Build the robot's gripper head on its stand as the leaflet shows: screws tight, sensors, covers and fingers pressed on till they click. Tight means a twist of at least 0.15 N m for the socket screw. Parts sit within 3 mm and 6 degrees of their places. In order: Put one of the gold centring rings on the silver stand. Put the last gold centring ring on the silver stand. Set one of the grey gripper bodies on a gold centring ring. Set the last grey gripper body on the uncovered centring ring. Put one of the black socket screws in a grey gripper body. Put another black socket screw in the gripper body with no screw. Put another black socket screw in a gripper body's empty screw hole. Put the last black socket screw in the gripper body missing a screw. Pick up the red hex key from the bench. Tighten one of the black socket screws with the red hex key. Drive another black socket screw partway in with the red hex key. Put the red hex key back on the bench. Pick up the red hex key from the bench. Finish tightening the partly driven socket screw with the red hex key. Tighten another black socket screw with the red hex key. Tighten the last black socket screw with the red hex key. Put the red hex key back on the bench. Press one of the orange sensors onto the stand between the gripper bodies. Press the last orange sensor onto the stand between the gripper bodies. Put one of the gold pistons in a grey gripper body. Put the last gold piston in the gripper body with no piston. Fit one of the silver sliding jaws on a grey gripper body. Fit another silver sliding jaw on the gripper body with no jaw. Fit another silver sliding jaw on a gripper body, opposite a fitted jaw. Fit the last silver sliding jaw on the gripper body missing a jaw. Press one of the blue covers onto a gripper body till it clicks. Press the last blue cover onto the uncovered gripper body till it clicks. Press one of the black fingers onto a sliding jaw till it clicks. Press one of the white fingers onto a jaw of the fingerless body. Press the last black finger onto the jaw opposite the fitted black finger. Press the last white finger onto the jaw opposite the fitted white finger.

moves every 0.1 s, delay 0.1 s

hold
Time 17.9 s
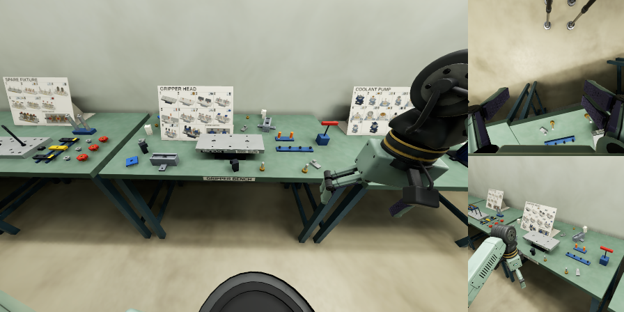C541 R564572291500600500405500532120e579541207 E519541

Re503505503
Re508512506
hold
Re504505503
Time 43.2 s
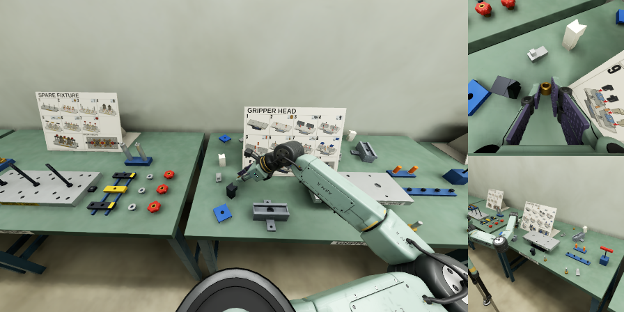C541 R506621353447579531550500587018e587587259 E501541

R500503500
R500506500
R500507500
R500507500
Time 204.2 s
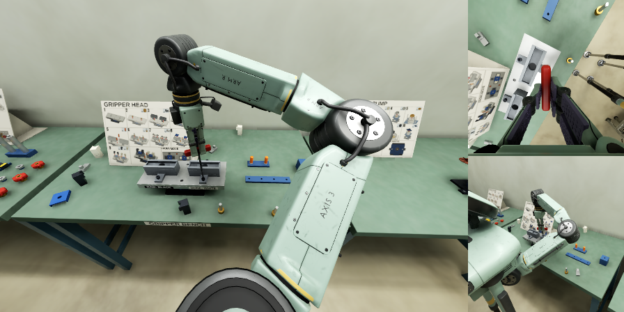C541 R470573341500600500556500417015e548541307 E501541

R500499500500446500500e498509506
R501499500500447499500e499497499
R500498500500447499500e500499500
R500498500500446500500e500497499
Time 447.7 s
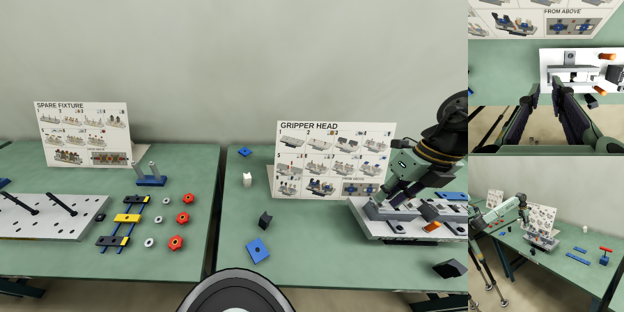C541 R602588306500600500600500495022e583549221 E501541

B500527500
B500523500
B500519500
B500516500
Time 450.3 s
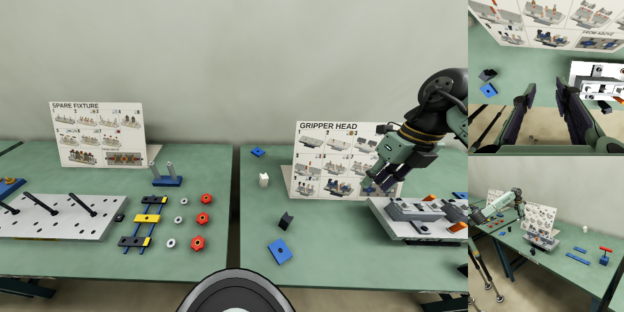C541 R595581316500600499600500503041e582545229 E501541

R470473541500491500500e499494546
R470474541500491500500e498498549
R472476540499491500500e492492548
R471475540499490499500e486486547
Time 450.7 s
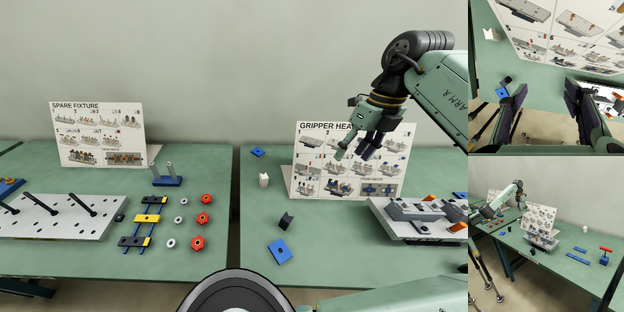C541 R582569334500600498599500517067e581541248 E501541

R471476541499490499500
R470479542500491499500e478484545
R470486542500491500500e476486543
R468491544500490500500e475492546
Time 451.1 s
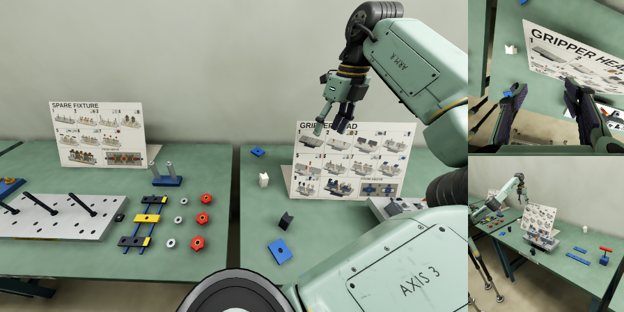C541 R569559352501600496595500531067e573535268 E501541

R468496545499489499500
R468499546500489499500
R469503544500490499500
R471509541500491499500
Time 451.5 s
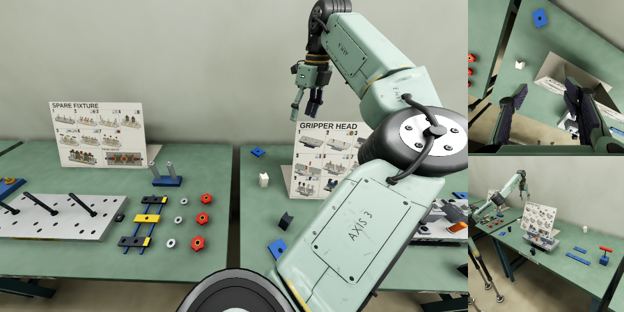C541 R554558373502600495588500547067e558534294 E501541

R474520537500491499500
R479531532500493499500
R483542526500494499500
R486549522501495500500
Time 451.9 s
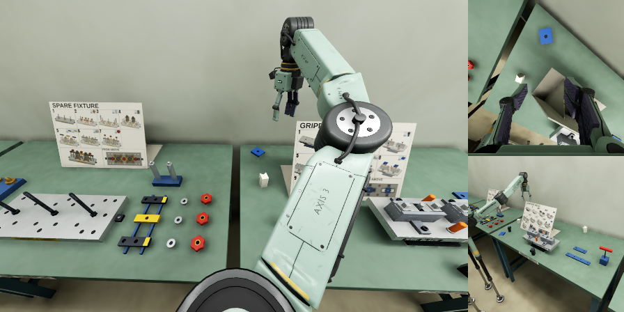C541 R544570387504600494582500557067e549540306 E501541

R487553520501495500500
R486551520500496500500
R486550520500496500500
R486551520500496500500
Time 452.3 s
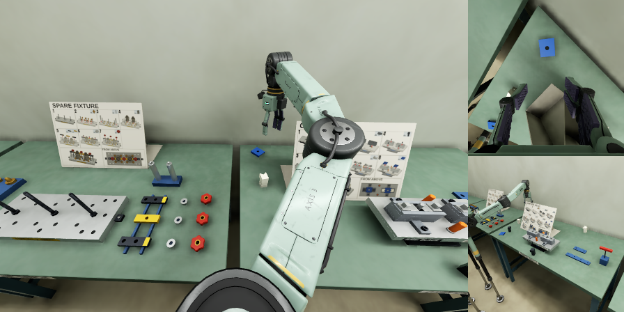C541 R539589395504600494579500561067e549548311 E501541

R486552520500495499500
R486550519501495499500
R488545517501496500500
R491537514500497500500
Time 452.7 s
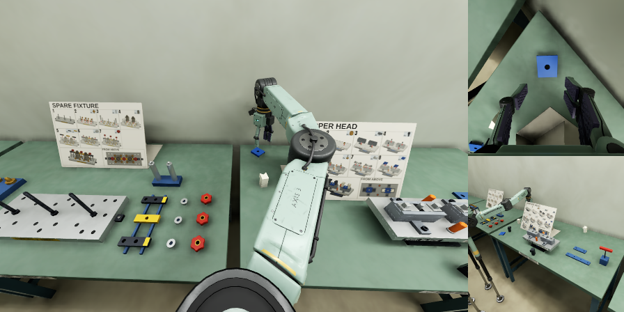C541 R532613404505600494574500567067e543562319 E501541

R494526510
R496515506501499500500
R499506502
hold
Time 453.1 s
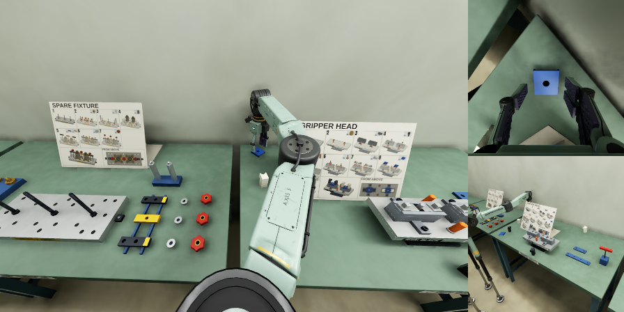C541 R530621407505600494573500569067e539566321 E501541

R500500500
hold
R500501500
R500504500
R500508500
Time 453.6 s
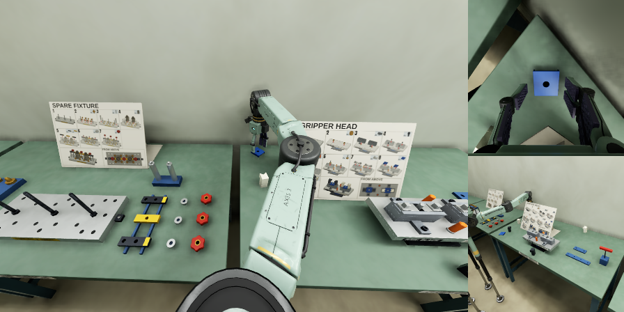C541 R530622407505600494573500569067e540566321 E501541

R500509500
R501508500
R501507500
R500507500
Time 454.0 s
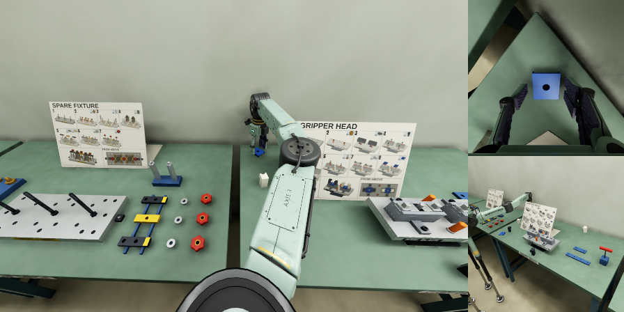C541 R530625407506600494573500569067e540567321 E501541

R500505500
hold
hold
R499499500500499500460
